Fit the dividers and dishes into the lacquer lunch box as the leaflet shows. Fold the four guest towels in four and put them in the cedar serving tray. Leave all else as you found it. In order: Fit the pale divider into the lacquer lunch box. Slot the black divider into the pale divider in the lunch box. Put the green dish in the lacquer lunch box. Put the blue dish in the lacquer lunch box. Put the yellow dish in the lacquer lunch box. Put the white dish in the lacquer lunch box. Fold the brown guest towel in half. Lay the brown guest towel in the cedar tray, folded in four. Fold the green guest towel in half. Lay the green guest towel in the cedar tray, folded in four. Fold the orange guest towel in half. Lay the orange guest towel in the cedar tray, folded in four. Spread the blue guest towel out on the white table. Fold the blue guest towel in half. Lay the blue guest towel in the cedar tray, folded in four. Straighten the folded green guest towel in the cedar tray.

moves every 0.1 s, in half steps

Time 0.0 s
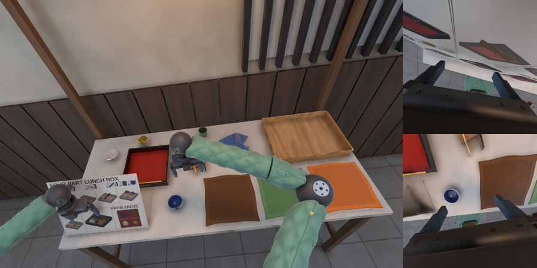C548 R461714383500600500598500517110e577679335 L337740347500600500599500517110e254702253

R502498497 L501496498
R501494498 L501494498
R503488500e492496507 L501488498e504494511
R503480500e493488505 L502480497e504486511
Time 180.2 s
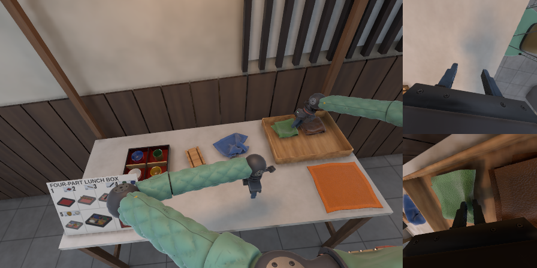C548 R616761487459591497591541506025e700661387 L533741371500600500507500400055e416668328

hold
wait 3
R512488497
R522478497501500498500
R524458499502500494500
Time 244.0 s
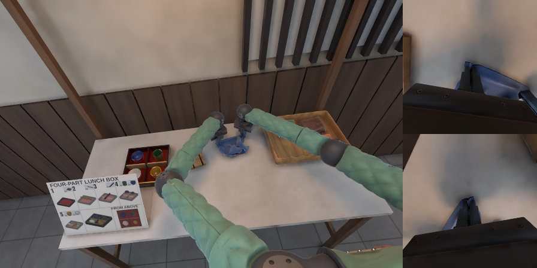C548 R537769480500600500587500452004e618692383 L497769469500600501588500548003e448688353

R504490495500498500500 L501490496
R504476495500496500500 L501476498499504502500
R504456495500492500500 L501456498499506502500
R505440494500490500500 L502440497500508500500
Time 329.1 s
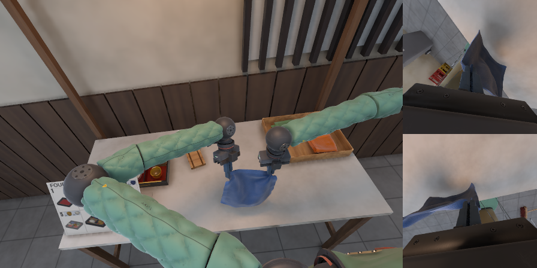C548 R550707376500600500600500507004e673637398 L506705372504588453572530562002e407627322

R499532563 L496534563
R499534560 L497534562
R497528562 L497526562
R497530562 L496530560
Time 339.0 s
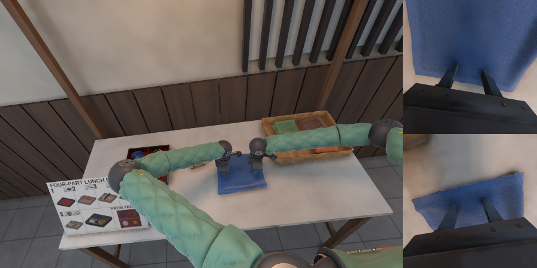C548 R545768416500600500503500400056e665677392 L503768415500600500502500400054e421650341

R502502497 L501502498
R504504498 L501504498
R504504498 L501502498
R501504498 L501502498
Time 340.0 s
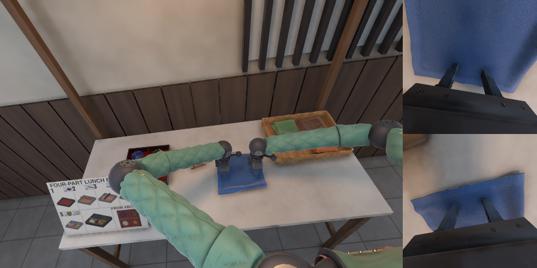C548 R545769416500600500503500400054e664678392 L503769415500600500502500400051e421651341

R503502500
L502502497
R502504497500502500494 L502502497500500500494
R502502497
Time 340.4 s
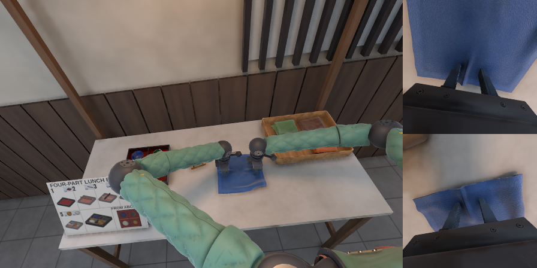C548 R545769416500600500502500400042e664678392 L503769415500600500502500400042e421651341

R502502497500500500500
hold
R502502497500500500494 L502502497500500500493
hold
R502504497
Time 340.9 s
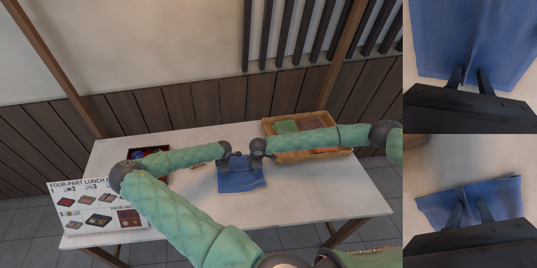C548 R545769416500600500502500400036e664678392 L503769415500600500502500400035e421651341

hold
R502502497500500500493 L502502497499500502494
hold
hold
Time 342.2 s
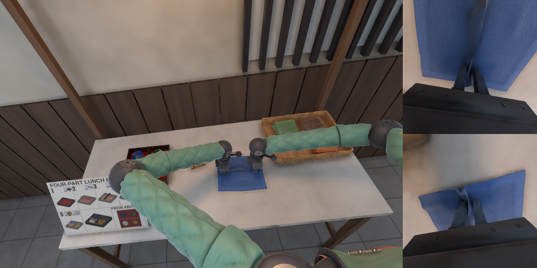C548 R545769416500600500502500400017e664678392 L503769415500600500502500400017e421651341

R502502497500500500493 L502502497500500500493
hold
R502504497
hold
R502502497500500500496 L502502497500500500496
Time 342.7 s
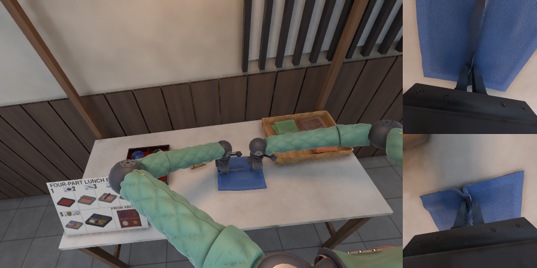C548 R545769416500600500502500400006e664678392 L503769415500600500502500400006e421651341

hold
hold
R502504497 L502504497
hold
L502502497
hold
hold
hold
R502502497
hold
hold
hold
R502504497
hold
hold
hold
hold
hold
R502502497
hold
hold
R502504497
hold
hold
hold
hold
hold
hold
R502502497
hold
hold
R502504497
hold
hold
hold
hold
hold
hold
hold
hold
R502502497
hold
hold
R502504497
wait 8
R502502497
hold
hold
R502504497
hold
hold
hold
R501490498 L502488497
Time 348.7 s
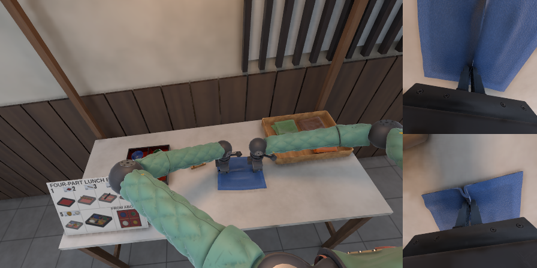C548 R545769416500600500502500400006e664678392 L503769415500600500502500400006e421651341

R503476500 L501472496
R503456500 L501454496
R502438497499500502500 L501438496
R502432497499498502500 L504430495
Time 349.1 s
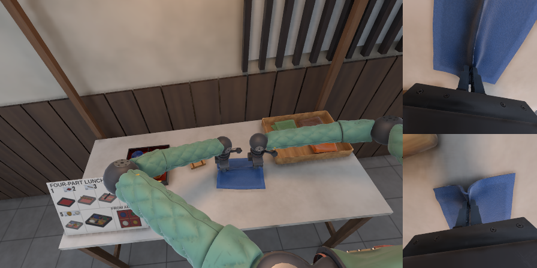C548 R545759416500600500502500400006e666674393 L503759415500600500502500400006e419648339

R503434500 L502430497500498500500e497474500
R502434501500496500500 L501434496500496500500e497472500
R502434501500496500500 L500434497500496500500
R502432501500496500500 L504432495499496502500
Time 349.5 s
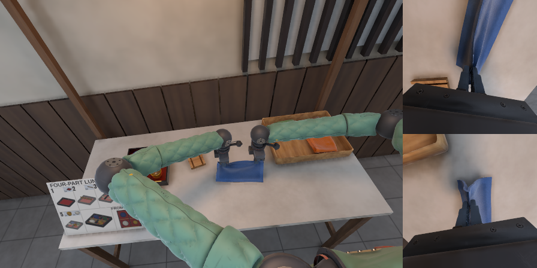C548 R545745417500600500505500400006e668667395 L503745414500600500504500400006e416641336

R500434500500496500500 L504434495499496502500
R503450500500496500500 L502448497500496500500
R503464500 L501466496
R501482498 L501482496
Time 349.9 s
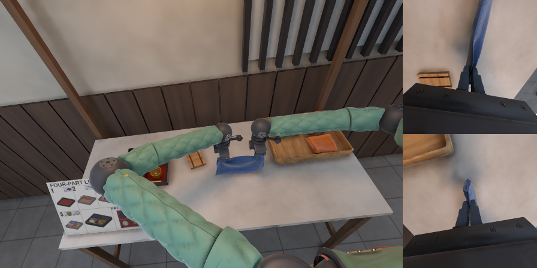C548 R545736417500600500507500400006e669661396 L503736414500600500506500400006e414637334

hold
hold
hold
hold
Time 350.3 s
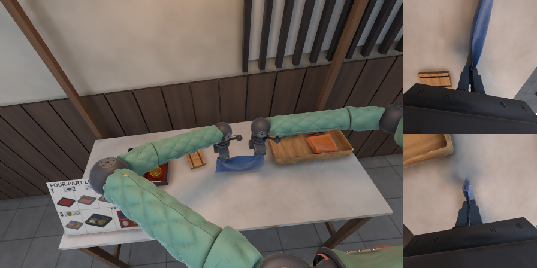C548 R545736417500600500507500400006e669661396 L503736414500600500506500400006e414637334

hold
hold
hold
hold
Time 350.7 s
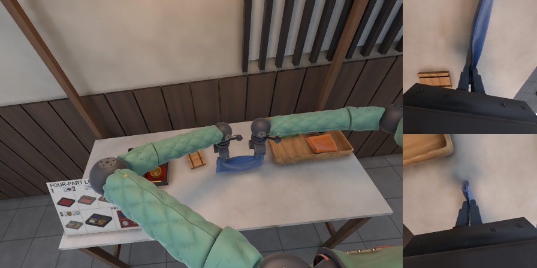C548 R545736417500600500507500400006e669661396 L503736414500600500506500400006e414637334

hold
hold
hold
hold
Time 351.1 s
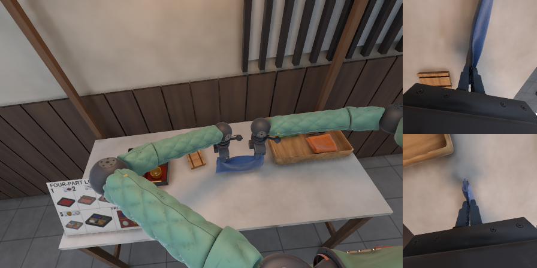C548 R545736417500600500507500400006e669661396 L503736414500600500506500400006e414637334

hold
hold
hold
hold
R503502490506500499500 L502504491506498502500
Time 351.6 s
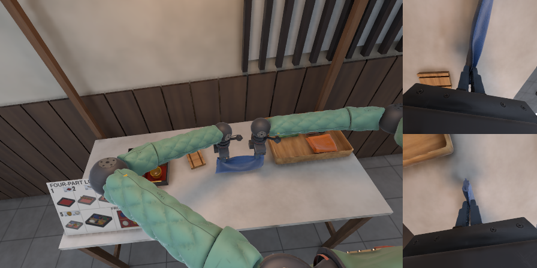C548 R545736417500600500507500400006e669661396 L503736414500600500506500400006e414637334

R505508481513500500500 L504510482513498503500
R505516471522498502500 L505516471522500502500
R504518465526500503500 L504518465526500503500e486514476
R505518458524500501500 L504520460526500503500e487512477
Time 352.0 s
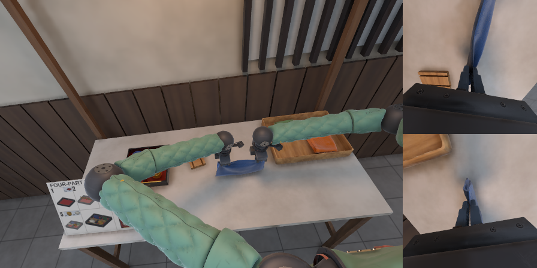C548 R546740412499599513507513401006e670661396 L503740409498599513507513401006e411639329

R505516455522500502500 L506518457522500502500
R506516457517500501500 L506516457517500501500
R506518454513500500500 L507516455513500500500
R506518454510500500500 L506518454512500501500
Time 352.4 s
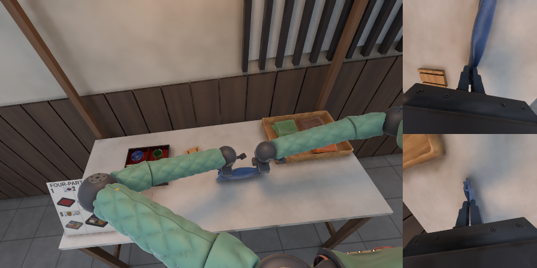C548 R546744403498596526507526404006e670664395 L504744400498596526507526404006e407642322

R505520455510500500500 L505518455512500501500
R503522457512500501500e487516497 L505522455512500501500
R504526460512500501500 L504526460510500500500
R505530461510500500500 L505530461510500500500
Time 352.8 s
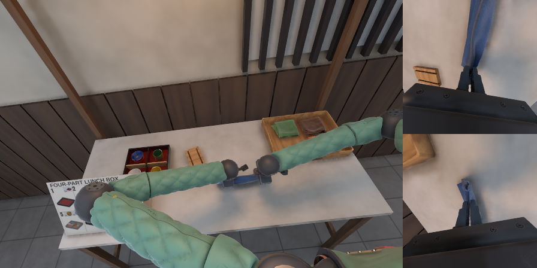C548 R547749394498594534507534406006e669667394 L504749391497594534507534406006e405646317

R505532461510500500500 L505530461512500501500
R504530462510500500500 L504530462512500501500
R505532461512500501500 L504532462512500501500
R504530462512500501500 L504530462513500500500
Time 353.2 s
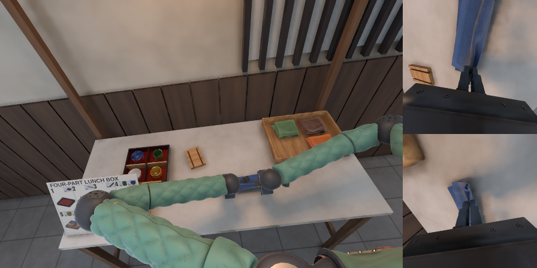C548 R547756386497591541506541409005e667673393 L505756383497591541506541409006e404652313

R506530464513500500500 L506530464513500500500
R506530464514500501500 L504532462514500501500e499522492
R504530465514500501500 L504530465514500501500e502524494
R504522472512500501500 L505520474512500501500
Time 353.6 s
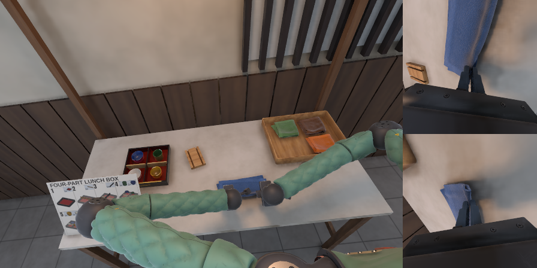C548 R548763379497587549506550413005e663679391 L505763376496587550506550414006e403657310

R502514481507500501500 L505514481507500501500
R503506490 L503504490504500501500
R502502494503500500500
L501498498
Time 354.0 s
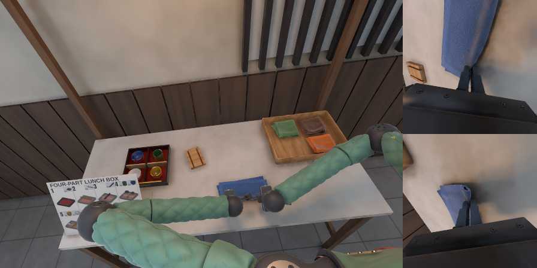C548 R548765376497585553506553415005e662681391 L506765373496585553506553415006e403659309

R501496498500500500500
hold
hold
R501498498500500500519 L501496498500500500518
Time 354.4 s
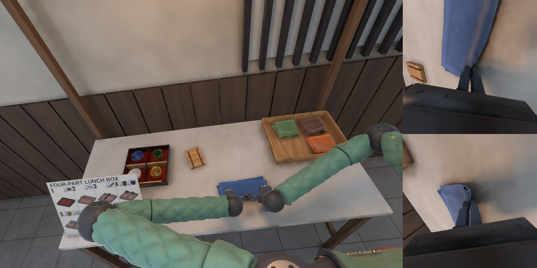C548 R548765376497585553506553415005e662681391 L506765373496585553506553415006e403659309

hold
hold
hold
hold
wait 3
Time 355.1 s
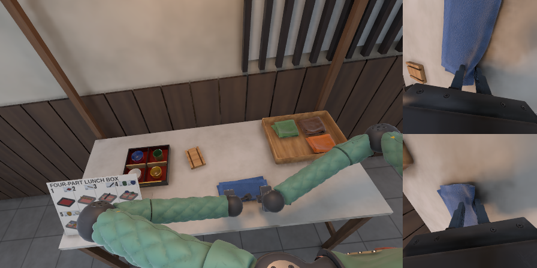C548 R548765376497585552506553415024e662681391 L505765374496585553506553415024e403659309

R504494482 L504494482
R505488468499500502503 L503488467499502502503
R501472457492500501500 L499472459492502501500
R495456461484500500507e496486505 L494456459483500499507
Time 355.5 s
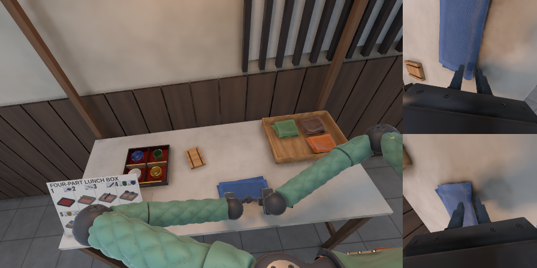C548 R548762370496587549506549413031e662682391 L505762367496587549505549413031e402658306

R485444473476500499500 L484442472476500499500
R473442492471500498504 L473440486471500498503
R460454509473500499500 L457446499472500496500
R450466522478500498504 L443456508477500497500
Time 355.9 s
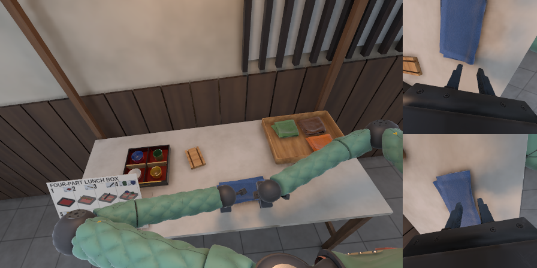C548 R541752370497595532506532405039e660677393 L497750365498595532506532405034e397648297

R445470525480500500500 L434462512480500500500
R445472525481500498504 L437464512480500500505e487466464
R446474526481500498500 L437462512480500500500e490472467
R447476525482500501503 L437464512481500498500e492478468
